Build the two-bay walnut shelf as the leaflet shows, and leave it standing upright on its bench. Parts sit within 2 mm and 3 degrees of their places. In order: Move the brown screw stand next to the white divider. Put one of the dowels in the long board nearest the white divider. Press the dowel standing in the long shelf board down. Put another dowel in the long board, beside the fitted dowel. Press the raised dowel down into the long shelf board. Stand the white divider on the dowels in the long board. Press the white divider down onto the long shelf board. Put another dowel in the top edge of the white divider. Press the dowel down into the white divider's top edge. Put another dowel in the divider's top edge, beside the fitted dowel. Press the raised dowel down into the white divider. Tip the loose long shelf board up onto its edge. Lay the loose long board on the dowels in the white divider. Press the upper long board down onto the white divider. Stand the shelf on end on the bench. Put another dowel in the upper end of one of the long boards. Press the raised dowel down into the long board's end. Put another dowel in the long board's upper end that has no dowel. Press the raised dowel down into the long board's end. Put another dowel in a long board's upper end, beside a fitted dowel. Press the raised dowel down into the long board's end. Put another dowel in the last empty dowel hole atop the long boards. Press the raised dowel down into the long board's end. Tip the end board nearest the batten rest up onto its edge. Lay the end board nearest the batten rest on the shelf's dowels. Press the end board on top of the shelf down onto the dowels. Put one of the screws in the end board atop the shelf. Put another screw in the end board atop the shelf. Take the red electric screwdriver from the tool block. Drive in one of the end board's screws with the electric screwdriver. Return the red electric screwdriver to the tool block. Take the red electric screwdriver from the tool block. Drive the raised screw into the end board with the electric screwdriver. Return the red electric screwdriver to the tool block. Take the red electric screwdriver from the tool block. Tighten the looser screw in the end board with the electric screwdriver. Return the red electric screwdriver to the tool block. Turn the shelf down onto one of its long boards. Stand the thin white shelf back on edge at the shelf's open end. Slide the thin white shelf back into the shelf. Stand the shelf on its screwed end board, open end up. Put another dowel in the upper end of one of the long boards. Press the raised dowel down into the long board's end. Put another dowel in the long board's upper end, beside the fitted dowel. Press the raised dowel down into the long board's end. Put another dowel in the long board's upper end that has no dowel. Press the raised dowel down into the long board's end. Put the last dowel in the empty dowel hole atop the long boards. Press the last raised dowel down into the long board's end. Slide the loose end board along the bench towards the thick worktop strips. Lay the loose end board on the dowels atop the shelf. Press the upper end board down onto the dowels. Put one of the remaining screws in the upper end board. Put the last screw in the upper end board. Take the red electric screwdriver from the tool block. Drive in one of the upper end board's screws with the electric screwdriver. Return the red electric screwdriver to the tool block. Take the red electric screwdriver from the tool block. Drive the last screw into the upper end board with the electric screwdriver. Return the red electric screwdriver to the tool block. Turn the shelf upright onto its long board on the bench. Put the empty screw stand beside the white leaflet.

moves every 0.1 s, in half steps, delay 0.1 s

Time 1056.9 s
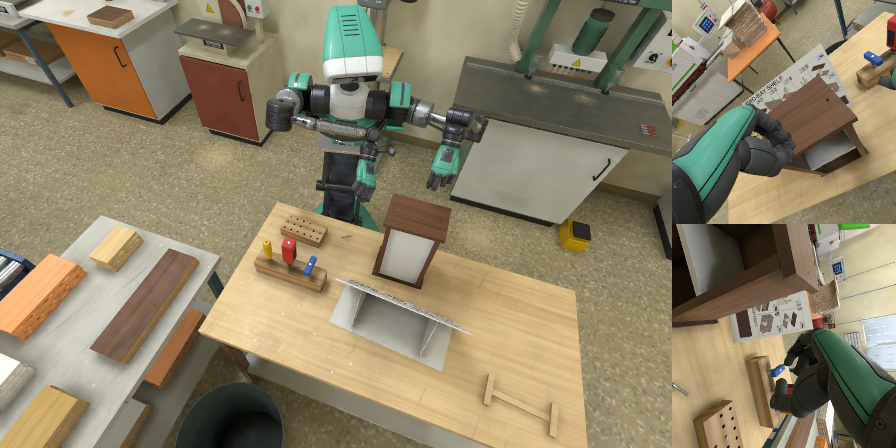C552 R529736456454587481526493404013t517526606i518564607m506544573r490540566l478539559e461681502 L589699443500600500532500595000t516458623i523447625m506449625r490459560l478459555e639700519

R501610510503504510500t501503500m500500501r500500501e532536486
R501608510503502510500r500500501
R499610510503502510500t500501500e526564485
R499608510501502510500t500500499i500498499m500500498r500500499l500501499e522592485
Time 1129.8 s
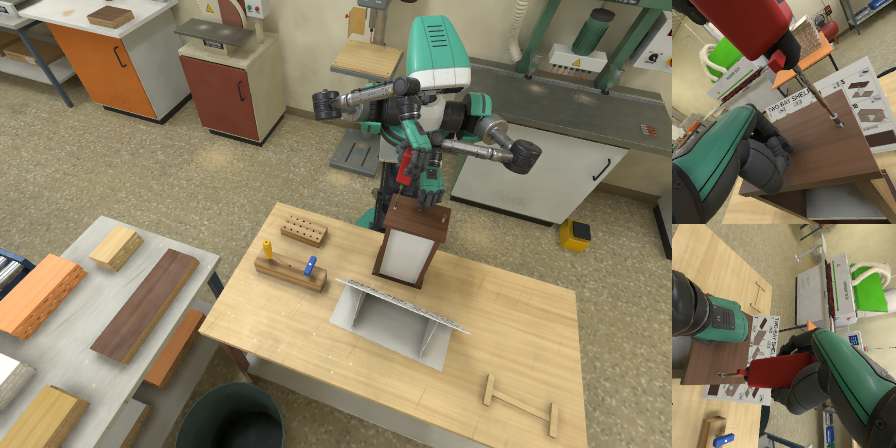C552 R560671433471592473568500427033t511523623i527572625m503570624r488564622l472566609e500671504 L580713429496594467506534594000t521456580i517449625m506457574r490460566l478461560e667692470

Rt515549474m502483493r500495498
hold
hold
Rt516549474r500502501l500501500
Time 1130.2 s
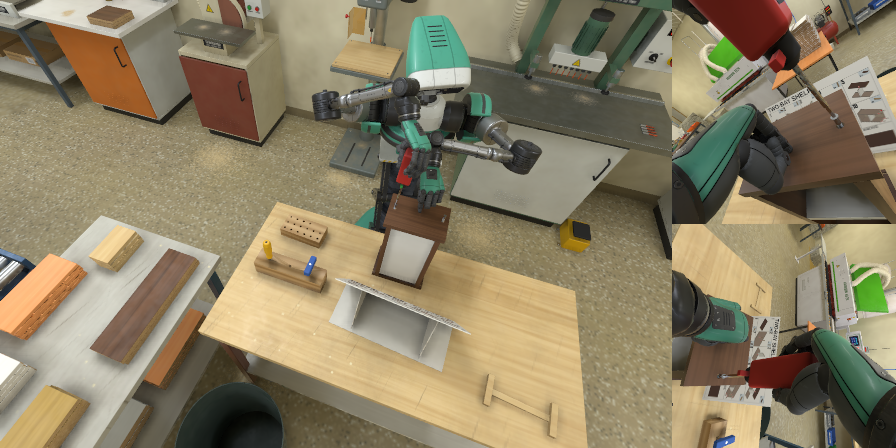C552 R560671433471592473568500427033t512524623i522574625m502570625r488560620l472565609e500671504 L580713429496594467506534594000t521456580i517449625m506457574r490460566l478461560e667692470

hold
hold
hold
hold
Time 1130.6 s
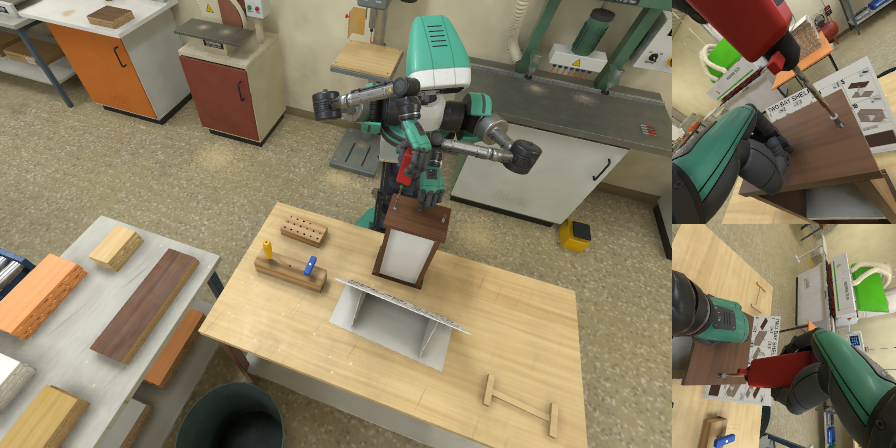C552 R560671433470592473568501426033t514524624i522574625m502569625r488562621l472566609e500671504 L580713429496594467506534594000t521456580i517449625m506457574r490460566l478461560e667692470

hold
L500540486
L500542486
hold
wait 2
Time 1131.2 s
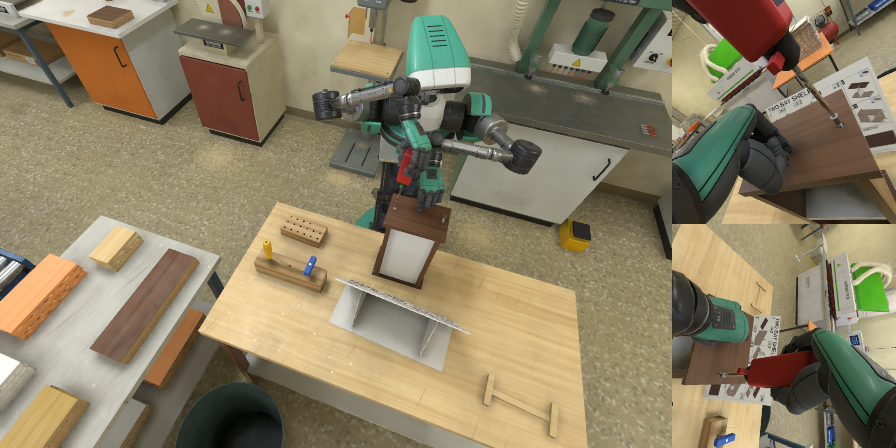C552 R560671433470592473568501426033t514524624i522574625m502569625r488562621l472566609e500671504 L580713429496594466506534594000t521456580i517449625m506457574r490460566l478461560e667692470

hold
R496512487
Rt515549474l500499500
hold
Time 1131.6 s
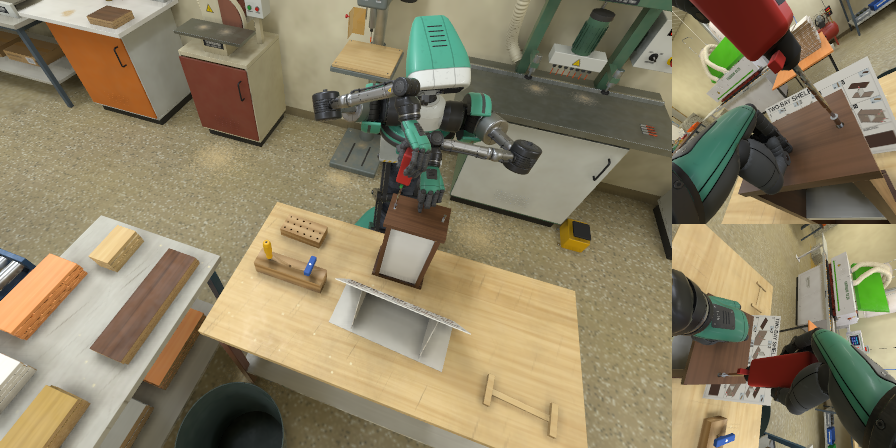C552 R560671433470592473568501427033t514524624i522574625m502569625r488562621l472566609e500671504 L580713429496594466506534594000t521456580i517449625m506457574r490460566l478461560e668692470

hold
R496514485
Ri499463486l500501500
Li499491501
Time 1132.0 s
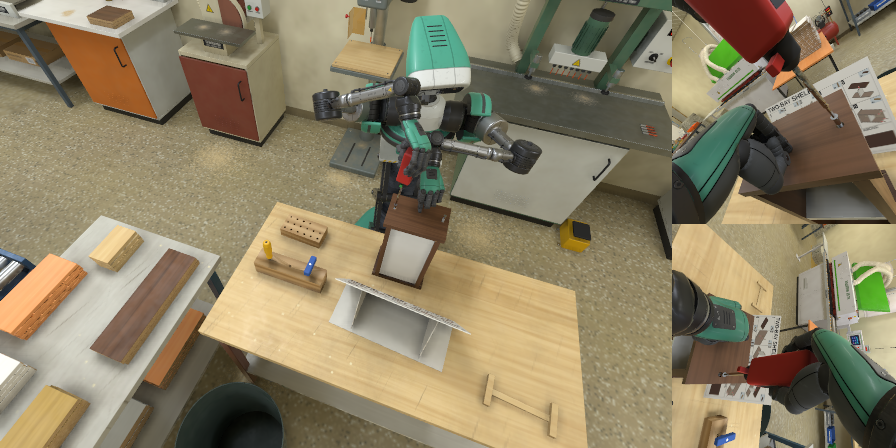C552 R560671433470592474568501426033t516524624i521574625m503568625r488562621l472565609e501671504 L580713429496594466506534594000t521456580i517449625m506457574r490460566l478461560e668692470

hold
R496516485
Li499492501
hold
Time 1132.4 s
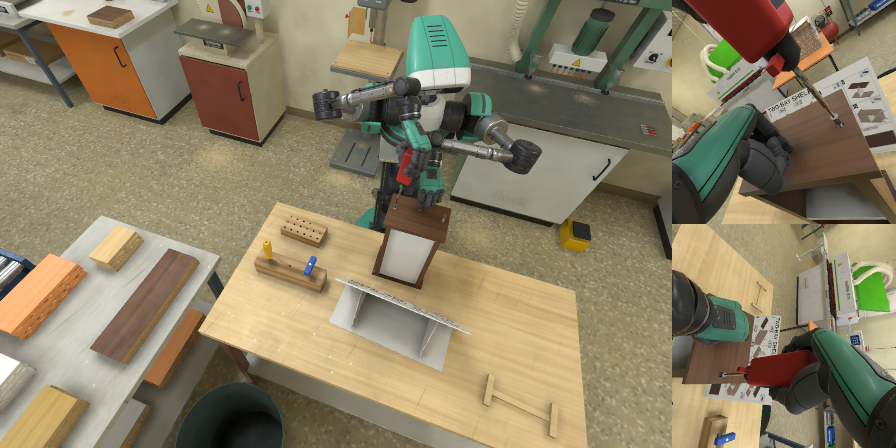C552 R560671433470592474568501427033t515524624i521574625m503569625r488562621l472566609e500671504 L580713429496594466506534594000t521456580i517449625m506457574r490460566l478461560e668692470

hold
hold
hold
R496516487
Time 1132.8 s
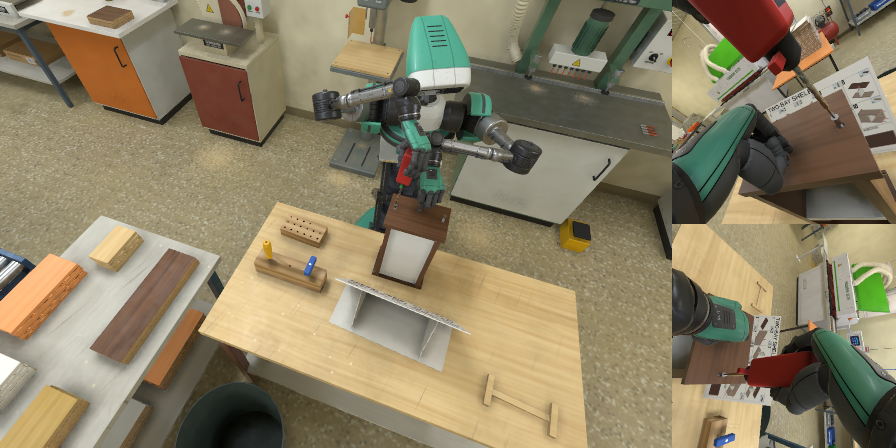C552 R560672433470592473568501427033t515524624i521574625m503569625r488562621l472566609e500671504 L580713429496594466506534594000t521456580i517449625m506457574r490460566l478461560e668692470

hold
hold
hold
hold
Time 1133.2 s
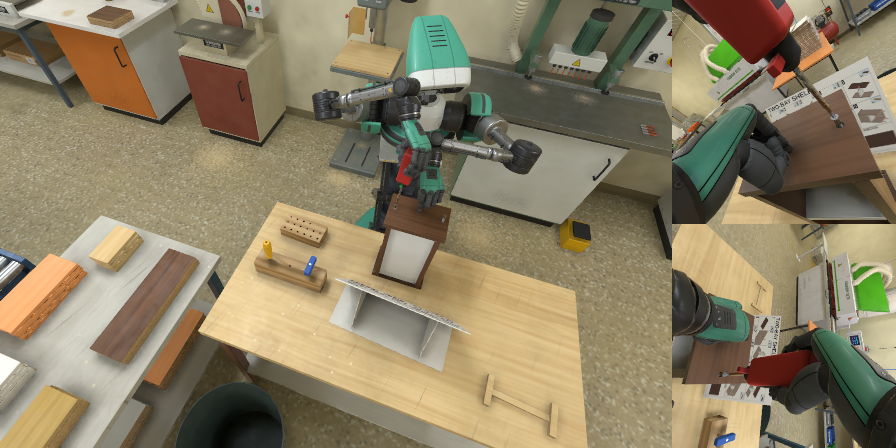C552 R560672433470592473568501426033t516523624i521574625m503568625r488562621l472566609e500671504 L580713429496594466506534594000t521456580i517449625m506457574r490460566l478461560e668692470

hold
R496518485
hold
hold
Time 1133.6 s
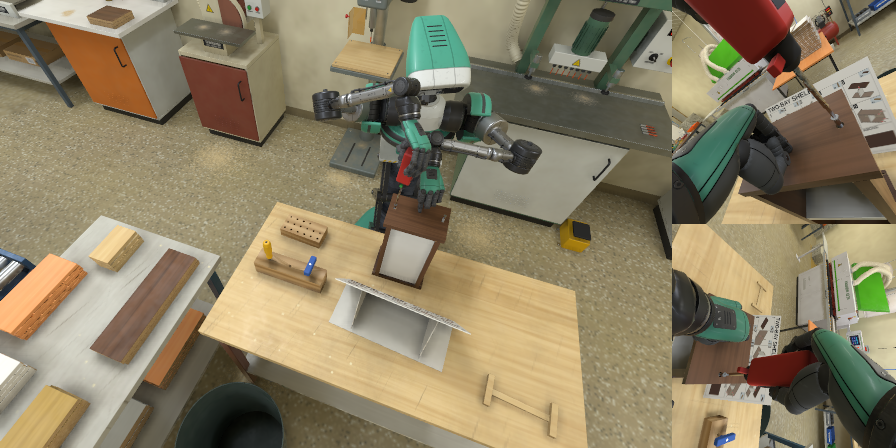C552 R560672433470592473568501427033t516523624i521574625m503568625r488562621l472566609e500671504 L580713429496594466506534594000t521456580i517449625m506457574r490460566l478461560e668692470

Li499492501
hold
hold
R496518487
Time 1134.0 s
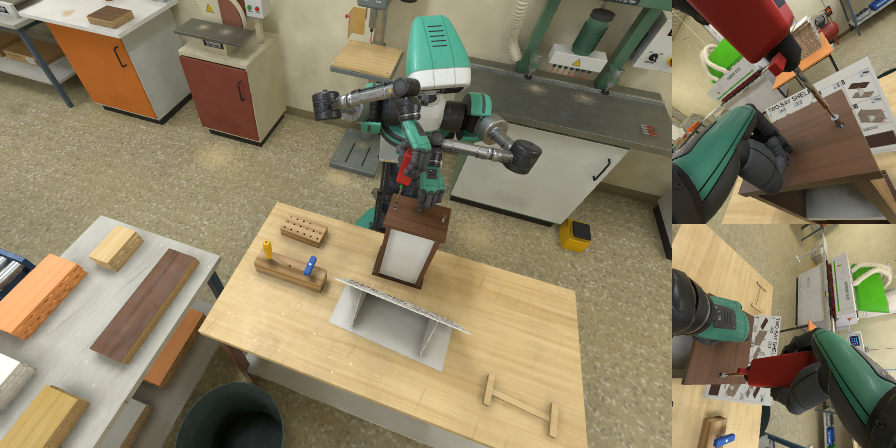C552 R560672433470592473568501427033t514523624i521574625m503569625r488562621l472566609e500671504 L580713429496594466505534594000t521456580i517449625m506457574r490460566l478461560e668692470

hold
hold
hold
hold
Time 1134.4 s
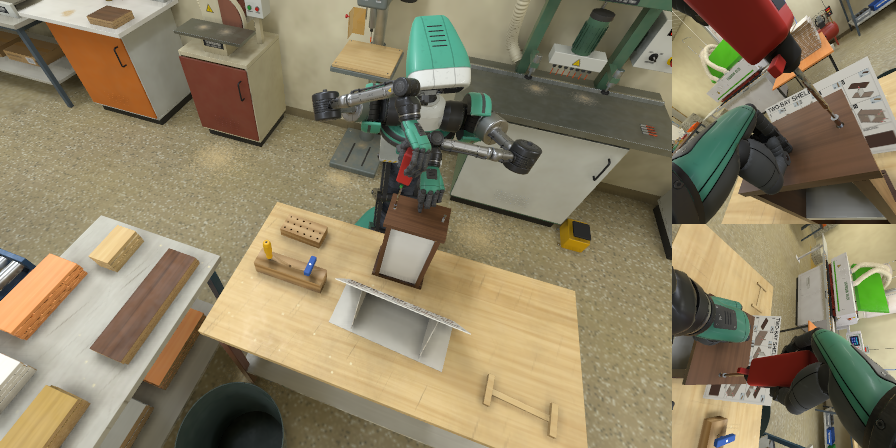C552 R560672433470592473568501427033t515523624i521574625m503569625r488562621l472566609e500671504 L580713429496594466506534594000t521456580i517449625m506457574r490460566l478461560e668692470

hold
hold
R496520483 Li499493501
hold
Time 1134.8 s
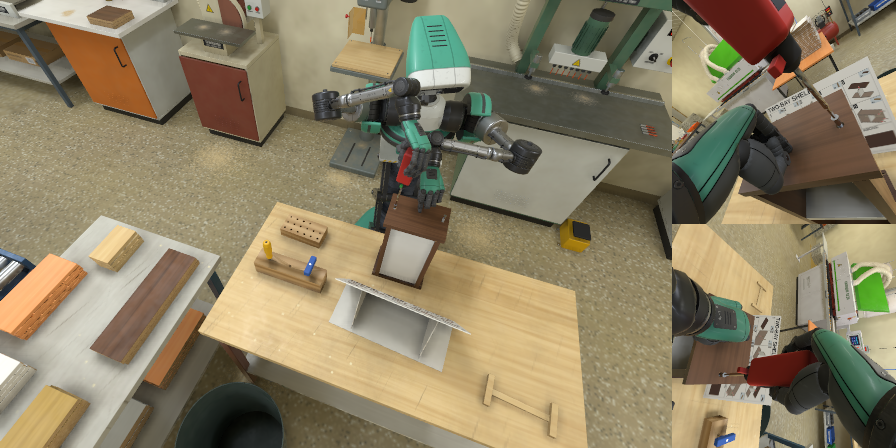C552 R560672433470592473568501427033t516523624i521574625m503568625r488562621l472566609e500671504 L580713429496594466506534594000t521456580i517449625m506457574r490460566l478461560e668692470

Li499493501
R494520485 Li499493501
Li499493501
hold
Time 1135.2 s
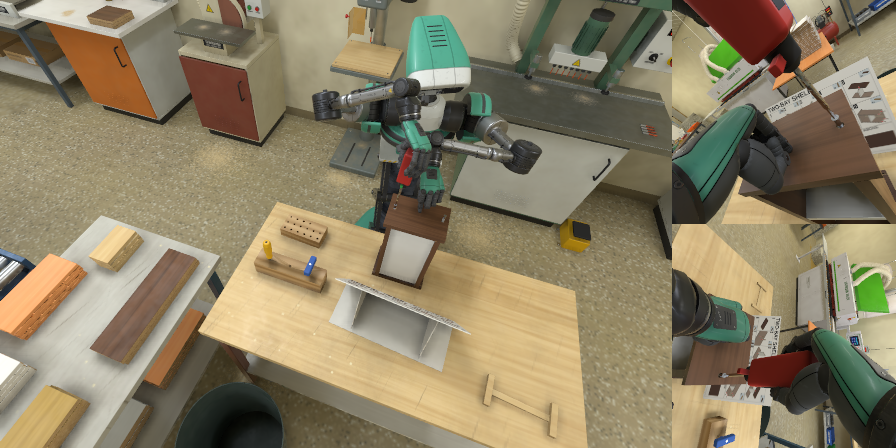C552 R560672433470592473568501427033t513524624i521574625m503569625r488562621l472566609e500671504 L580713429496594466505534594000t521456580i517450625m506457574r490460566l478461560e668692470

R496520487
hold
hold
hold
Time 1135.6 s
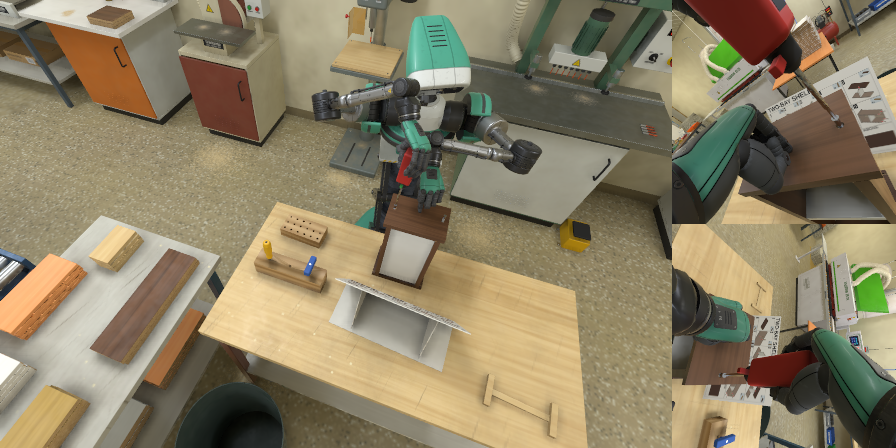C552 R560672433470592473568501427033t515524624i521574625m503569625r488562621l472566609e500671504 L580713429496594466505534594000t521456580i517449625m506457574r490460566l478461560e668692470

Li499493501
Li499493501
Li499493501
Li499493501
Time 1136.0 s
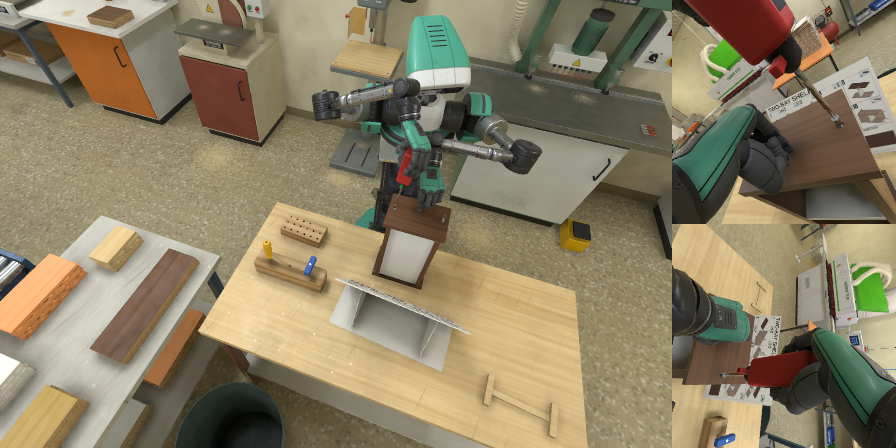C552 R560672433470592473568501427033t514523624i521574625m503569625r488562621l472566609e500671504 L580713429496594466505534594000t521456580i517449625m506457574r490460566l478461560e668692470

R494522485 Li499493501
Li499493501
Rt512549474l501499500 Li499493501
Li499493501
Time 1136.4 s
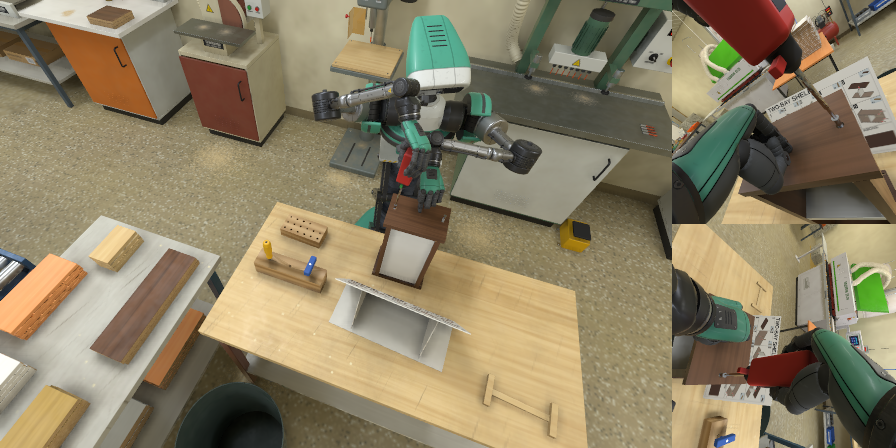C552 R560672433470592473568501427033t515524624i521574625m503569625r488562621l472566609e500671504 L580713429496594466505534594000t521456580i517449625m506457574r490460566l478461560e668692470

Li499493501
Li499493501
R494522483 Li499493501
Li499493501
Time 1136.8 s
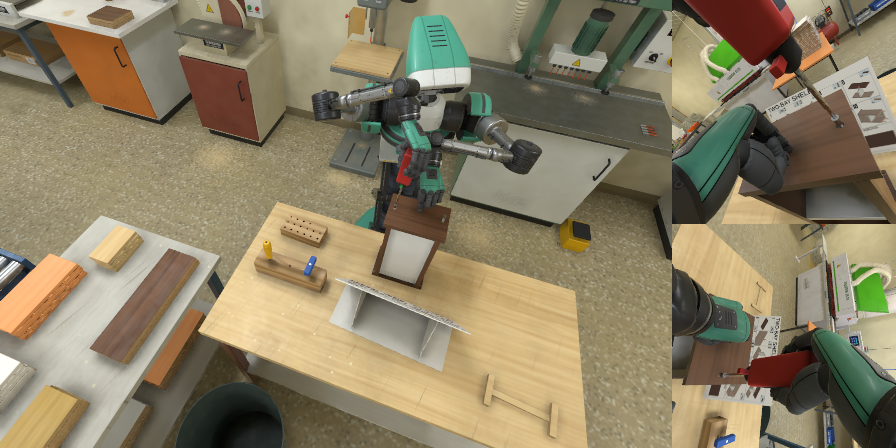C552 R560672433470592473568500427033t513524624i521574625m503569625r488562621l473565609e500672504 L580713429496594466506534594000t521456580i517449625m506457574r490460566l478461560e668692470

R494522485 Li499493501
Li499493501
Rt510550474i499467489m502486495
Li499493501
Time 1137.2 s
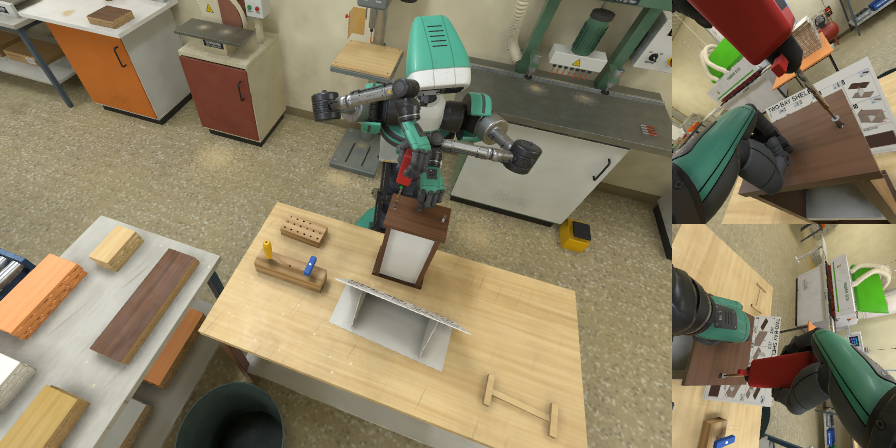C552 R560672433471592473568500427033t512524623i521574625m503569625r488562621l473565609e500672504 L580713429496594466506534594000t521456580i517449625m506457574r490460566l478461560e668692470

Li499493501
Li499493501
hold
hold
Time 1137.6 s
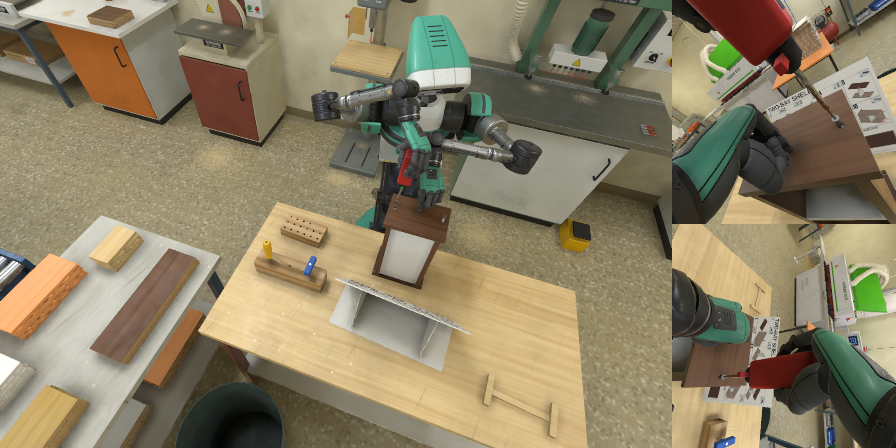C552 R561673433471592472568499426032t509525623i526574625m503570625r488562621l473565609e499672504 L580713429496594466506534594000t521456580i517449625m506457574r490460566l478461560e668692470

R494518487t514548474i494467488m501484494
R492516485
R492514485
R492512485
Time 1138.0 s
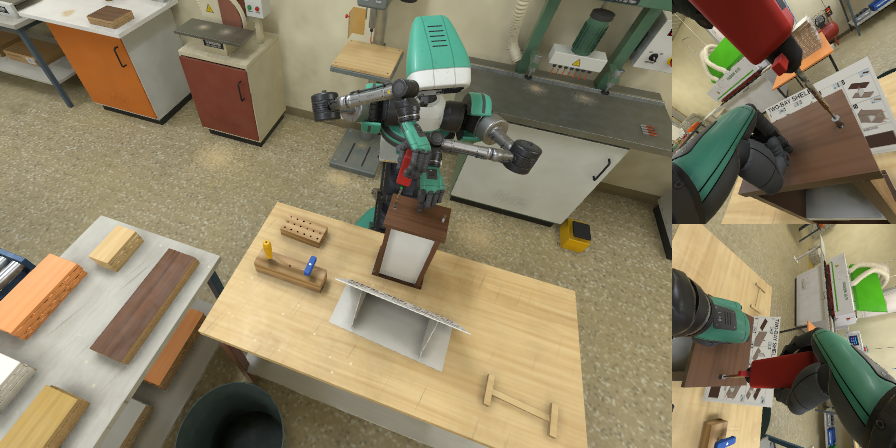C552 R560673432471592473568500427033t509525623i520575625m501570625r488562621l473565609e500672504 L580713429496594466506534594000t521456580i517450625m506457574r490460566l478461560e667692470

hold
R492512485t515548474i500465488r500499500
hold
Li499492501
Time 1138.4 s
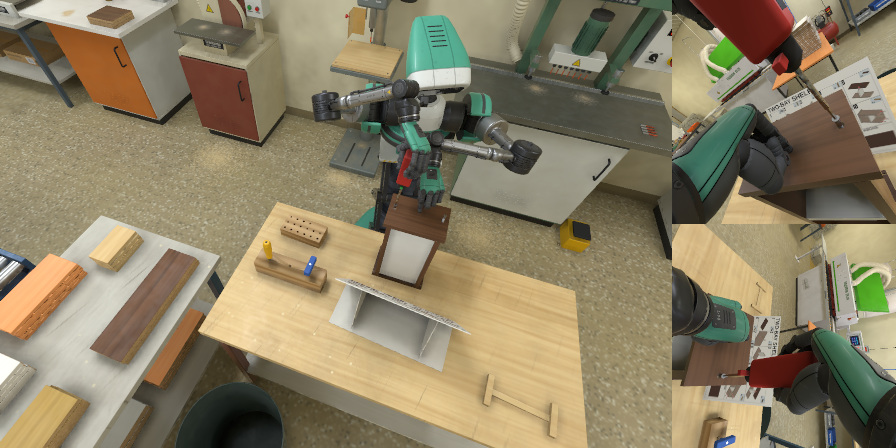C552 R560672432471592473567500426029t512525623i531573625m503565624r488562621l473565609e500672504 L580713429496594466506534594000t521456580i517450625m506457574r490460566l478461560e668692470

Rt512548474i489465487m502491497r500502500
Ri486464486m501493497r500503501
hold
R496516487t516546474i484463485r500497499
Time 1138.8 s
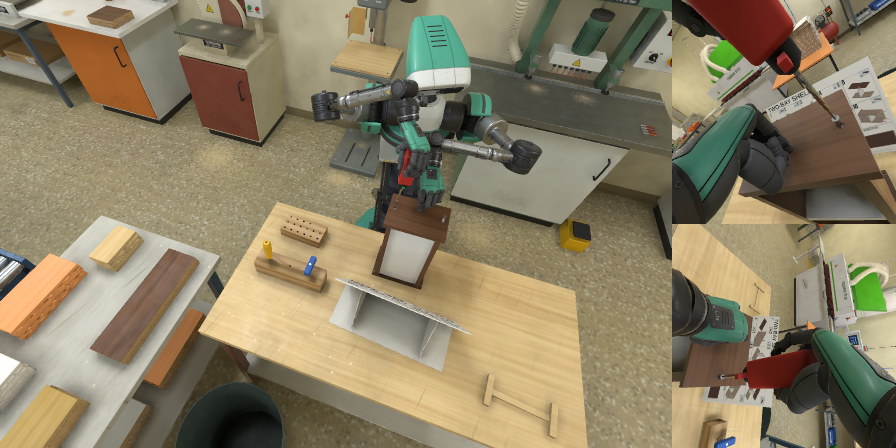C552 R560672432472592473568499426027t509528623i533574625m503565623r488564622l473565609e499672504 L580713429496594466505534594000t521456580i517449625m506457574r490460566l478461560e668692470

hold
R492516485t518545474i489460484m502490496r500498499
Rr500501501
Rt518545474i491461486r500502501
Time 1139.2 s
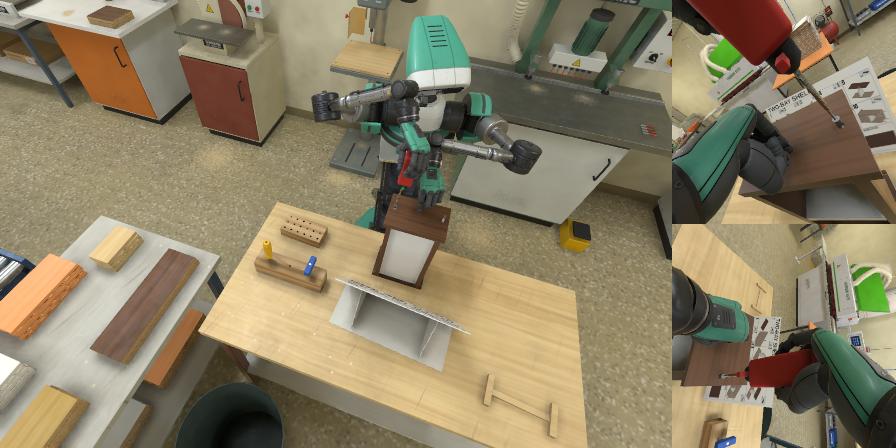C552 R560673432471592474568500427028t511529622i527578625m503566624r488561621l473565609e500672503 L580713429496594466505534594000t521456580i517450625m506457574r490460566l478461560e668692470

hold
Rt515544475i494457484m502490496r500503500
R496516485
Rr500499499
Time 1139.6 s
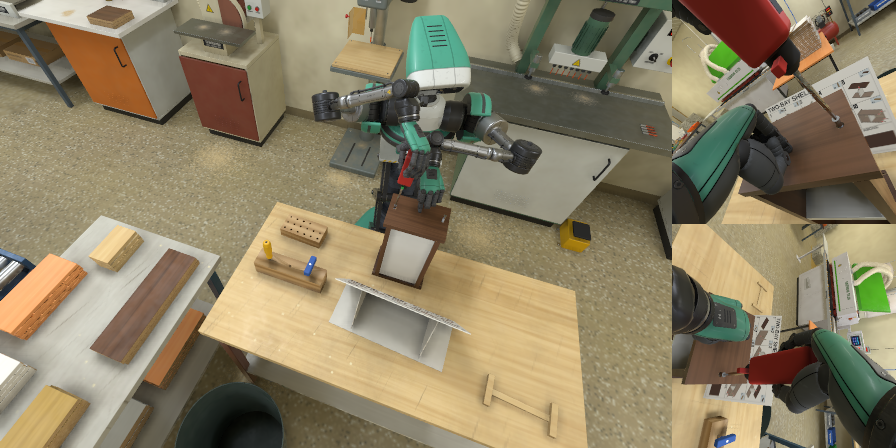C552 R560673432470592474568501427028t514529622i525579625m502565624r488564621l473565609e500672503 L580713429496594466505534594000t521456580i517449625m506457574r490460566l478461560e668692470

Rr501494498
hold
R494518483
Rr499502501 Li499493501
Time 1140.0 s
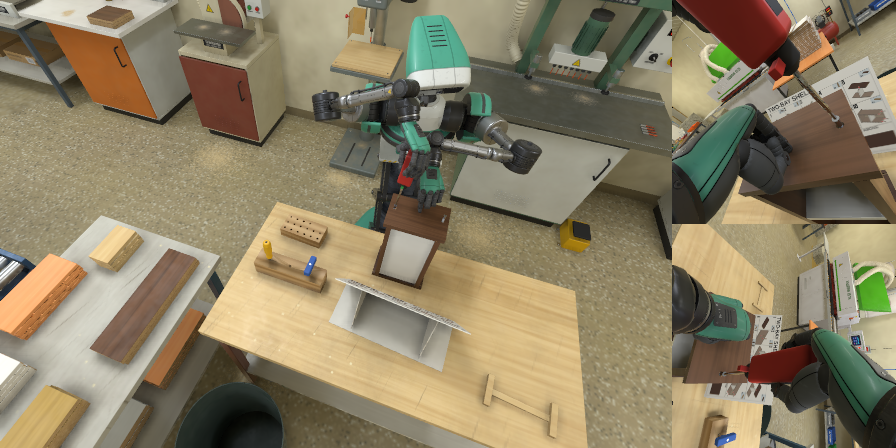C552 R560673433470592474568502427028t516529622i524579625m502564624r488559619l473565609e500672503 L580713429496594466505534594000t521456580i517449625m506457574r490460566l478461560e668692470

Li499493501
R496518483t511543476r499504502 Li499493501
Li499493501
Li499493501
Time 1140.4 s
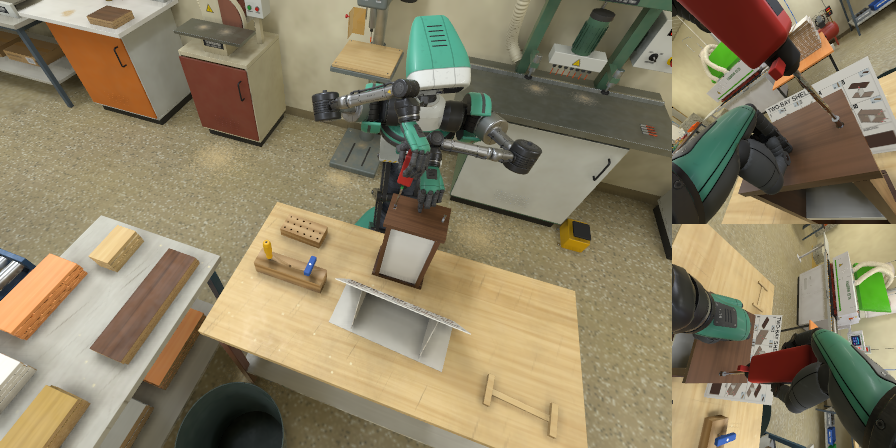C552 R560673433470592474568502427028t516529622i524580625m502564624r487563621l473565609e500672503 L580713429496594466505534594000t521456580i517449625m506457574r490460566l478461560e668692470

Li499493501
Li499493501
hold
R496520483
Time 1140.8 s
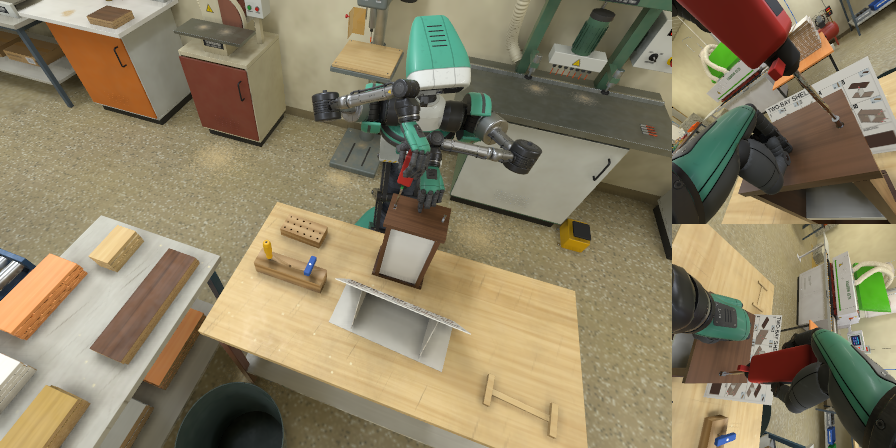C552 R560673433470592474568502427028t515529622i524580625m502564624r487563621l473565609e500672503 L580713429496594466505534594000t521456580i517449625m506457574r490460566l478461560e668692470

hold
Rt510542477m503491496r500501500
hold
Li499494501
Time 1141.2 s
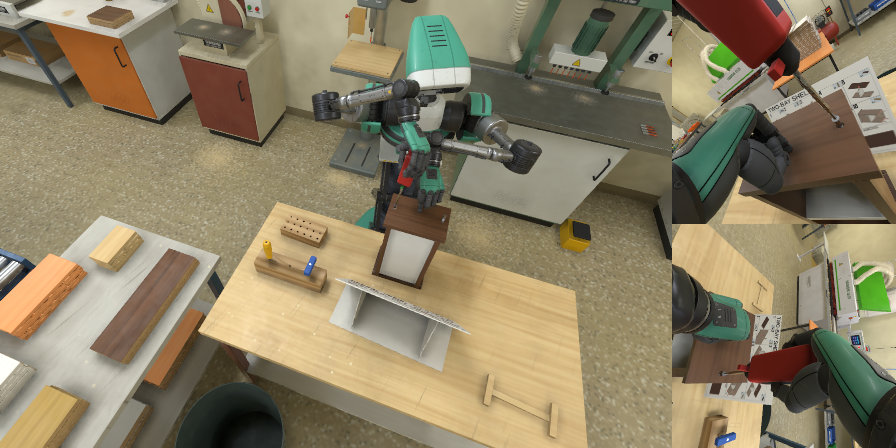C552 R560673432470592474568502426028t515529622i524580625m502564624r487564621l473565609e500672503 L580713429496594466505534594000t521456580i517449625m506457574r490460566l478461560e668692470

Rt510542477r500498499
R496520485
Ri496458486m503489496r501497499
R496520487
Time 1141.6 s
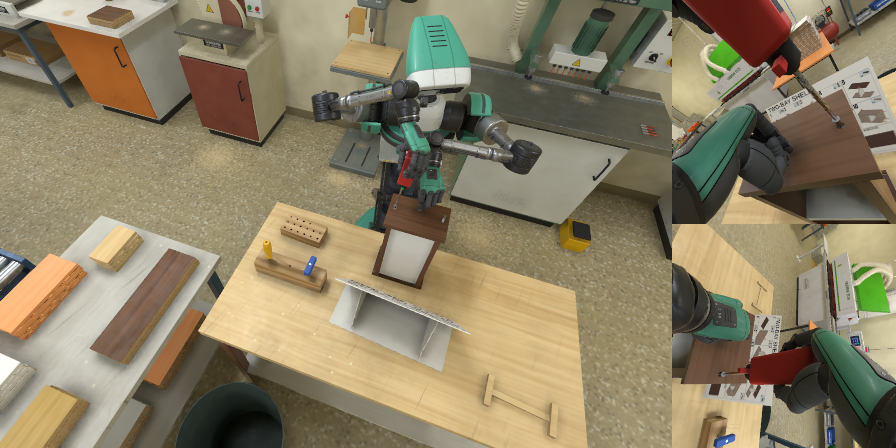C552 R560673432470592473568501427029t511529622i525579625m502566624r487562620l473565609e500672503 L580713429496594466505534594000t521456580i517450625m506457574r490460566l478461560e668692470

Rt514543477i495456485r501500500
Li499493501
hold
Li499493501
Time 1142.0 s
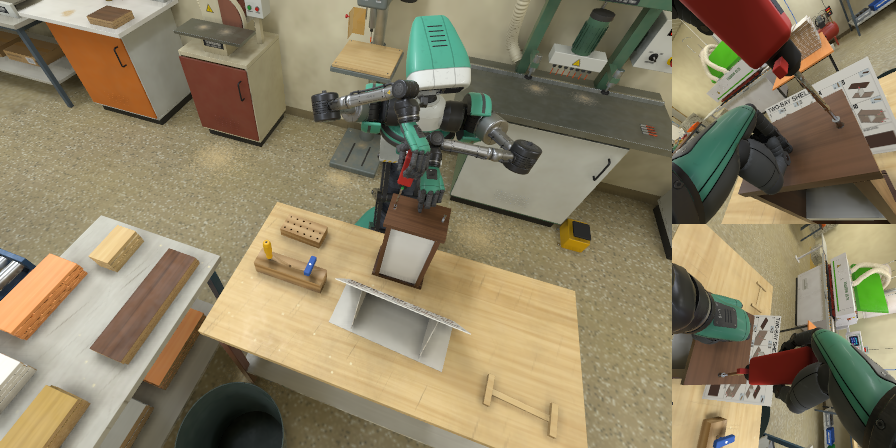C552 R560673432470592473568500427029t512529622i525579625m503565624r488561620l473565609e500672504 L580713429496594466505534594000t521456580i517449625m506457574r490460566l478461560e668692470

Li499493501
R494520485 Li499493501
Rt515543476i495457485m502489496r499499500
hold
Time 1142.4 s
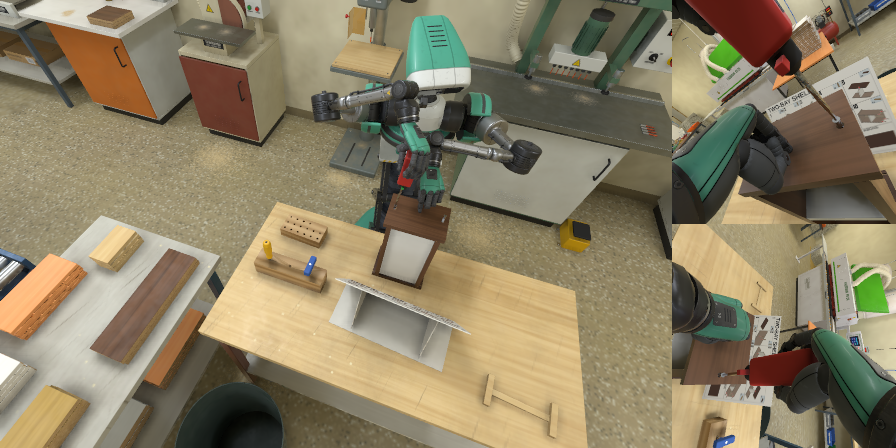C552 R560673432471592473568500427029t511529622i525579625m503566624r488561620l473565609e499672504 L580713429496594466505534594000t521456580i517450625m506457574r490460566l478461560e668692470

R498520488
Rr500503501
hold
hold
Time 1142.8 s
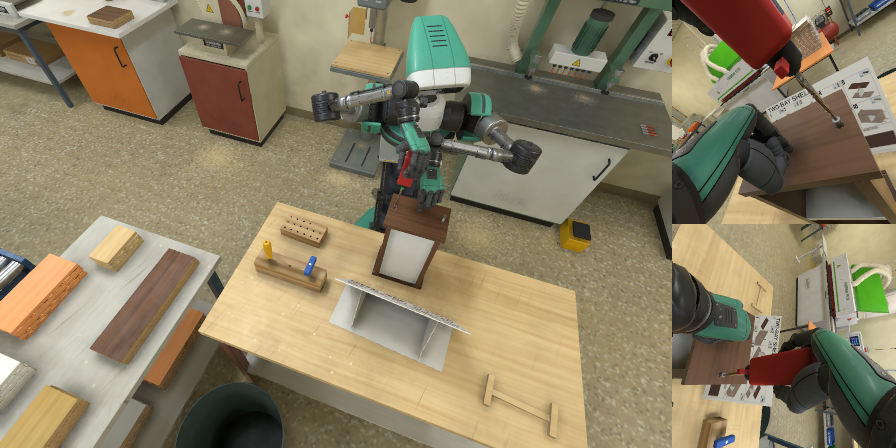C552 R560673432470591473568500427029t511529622i525579625m503565624r488563621l473565609e499672504 L580713429496594466505534594000t521456580i517449625m506457574r490460566l478461560e668692470

Rr500499500
hold
Rt516544475
Rr500502500
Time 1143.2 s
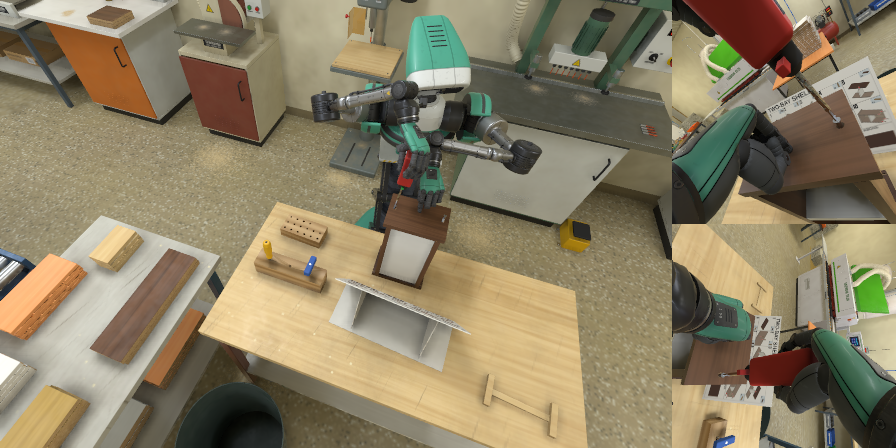C552 R560673432470592473568500427028t512529622i525579625m503565624r488562621l473565609e499672504 L580713429496594466505534594000t521456580i517449625m506457574r490460566l478461560e668692470

Li499493501
hold
Rt515544475m502490496r500496499
Rr500494498
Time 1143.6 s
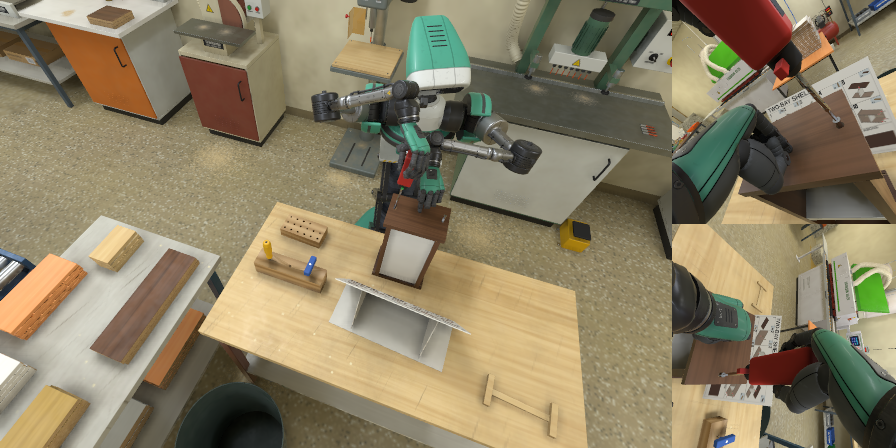C552 R560673432470591473568501427028t513529622i525579625m503565624r488563621l473565609e499672504 L580713429496594466505534594000t521456580i517449625m506457574r490460566l478461560e668692470

Li499493501
Rr500503501
Rr500506502
hold
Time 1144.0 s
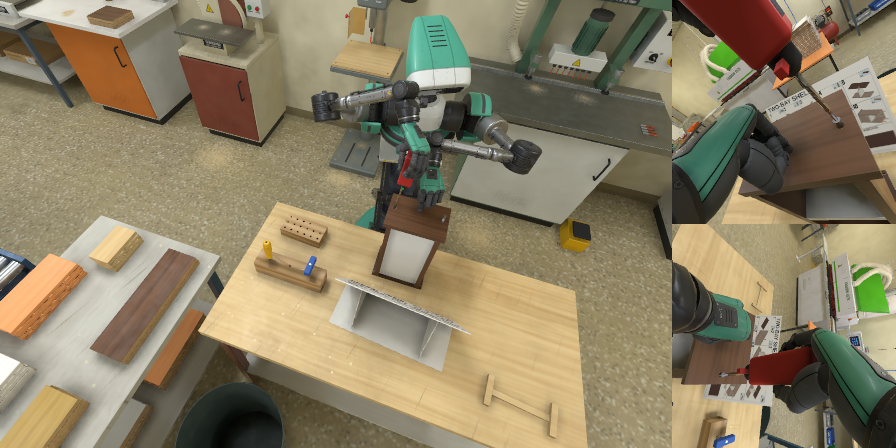C552 R560673432470591473568501427029t512529622i525579625m503565624r488562621l473565609e499672503 L580713429496594466505534594000t521456580i517449625m506457574r490460566l478461560e668692470

Rt516544475r500499500
Rr500495498 Li499492501
hold
Rr500501500
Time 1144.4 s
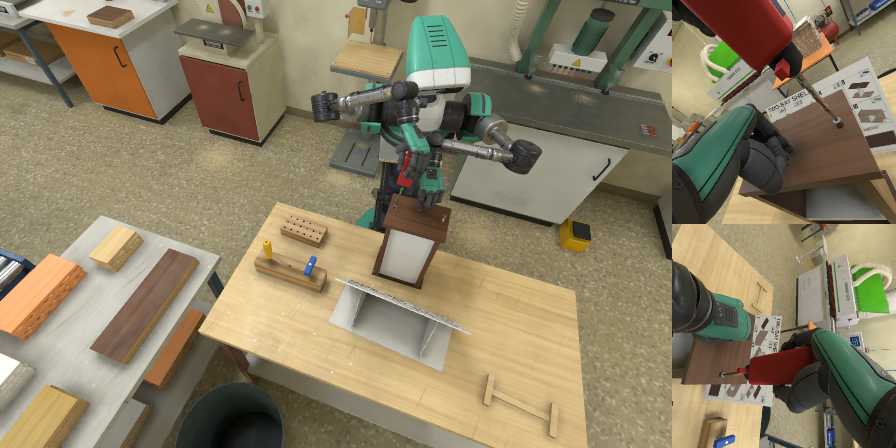C552 R560673432470592473568501427028t514528623i525579625m503565624r488560620l473565609e499672504 L580713429496594466505534594000t521456580i517449625m506457574r490460566l478461560e668692470

hold
hold
Rm502492496r500498500
Li499493501
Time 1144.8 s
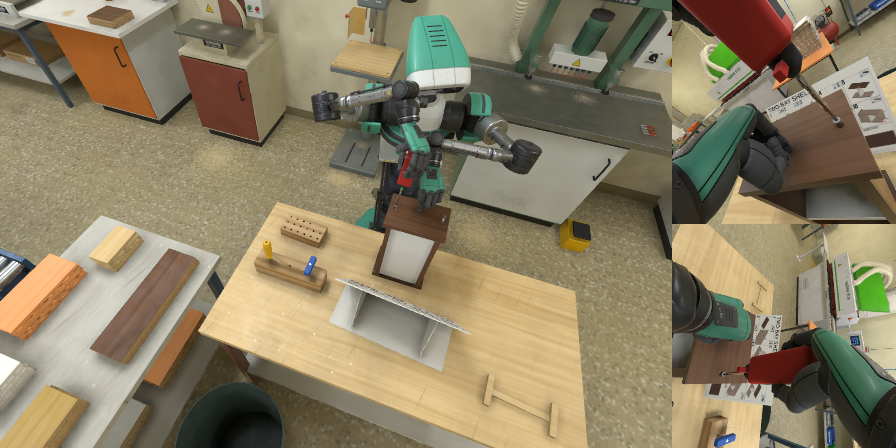C552 R560674432470591473568501427028t514529623i525579625m503565624r488562621l473565609e500672503 L580713429496594466505534594000t521456580i517449625m506457574r490460566l478461560e668692470

hold
Rr500504501
hold
R496518485
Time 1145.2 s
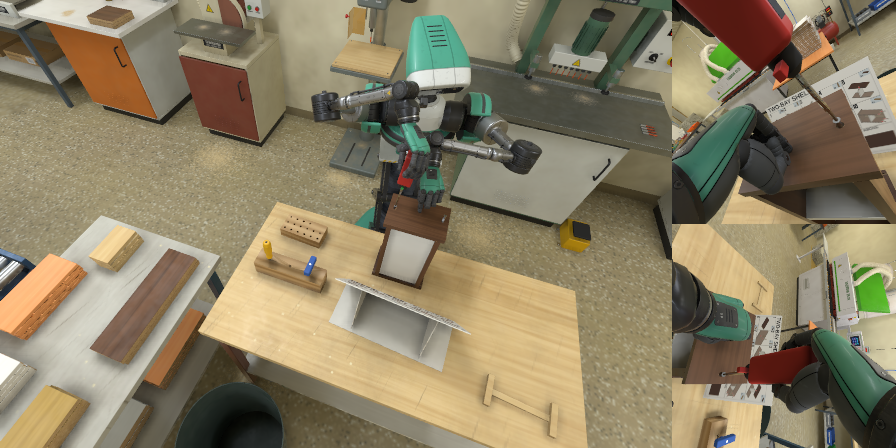C552 R560674432470592473568501427029t514529622i525579625m503565623r488563621l473565609e500672503 L580713429496594466505534594000t521456580i517449625m506457574r490460566l478461560e668692470

Rr500498499
Rr500495498 Li499493501
hold
Rr500499500
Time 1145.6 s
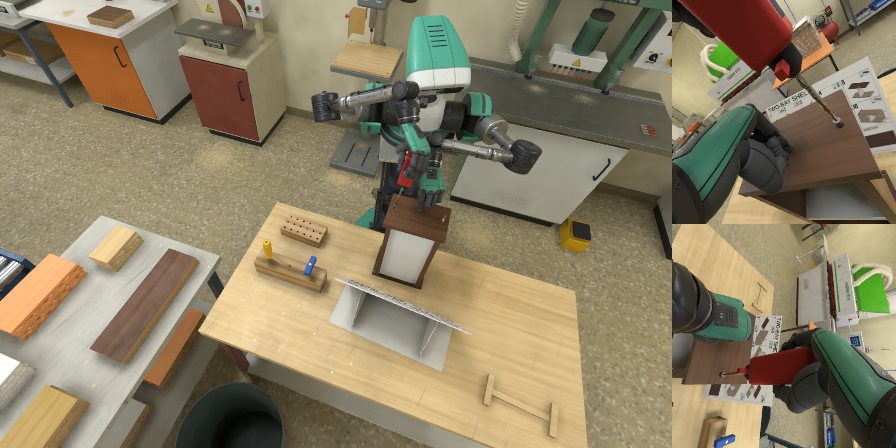C552 R560674432470591473568501427029t512529622i525579625m503565624r488560620l473565609e499672503 L580713429496594466505534594000t521456580i517449625m506457574r490460566l478461560e668692470

hold
R496518487r500503501
hold
hold
